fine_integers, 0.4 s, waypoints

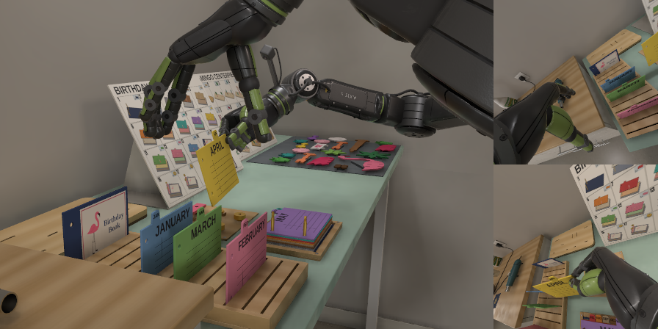R 574 -162 150, 3 93 -36, 91 -17 -37, 0, tips 14 40 124, 17 52 126, 7 45 62, -10 43 56, -22 42 51. L 457 239 240, 0 0 -100, -100 0 0, 96, tips 15 12 123, 21 -106 124, 4 -106 125, -13 -107 122, -28 -104 102. Base. Camera 261 763 331, 27 -93 -23, -96 -29 2
57450,-16241,15036,-17082,-10772,-7792,0,1445,4035,12384,1653,5178,12569,653,4522,6246,-989,4339,5551,-2210,4234,5068,45672,23908,24015,22202,-22203,-25,9600,1507,1200,12308,2108,-10564,12424,399,-10618,12530,-1253,-10691,12154,-2813,-10436,10222,0,0,0

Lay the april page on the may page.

53556,-18358,14118,-17724,-7419,-4001,0,1812,6419,11250,2145,2596,11267,655,4441,6296,-1000,4365,5541,-2174,4234,5062,45675,23903,24010,22204,-22208,-24,9600,1507,1200,12308,2108,-10564,12424,399,-10618,12530,-1253,-10691,12154,-2813,-10436,10222,-13,23,1
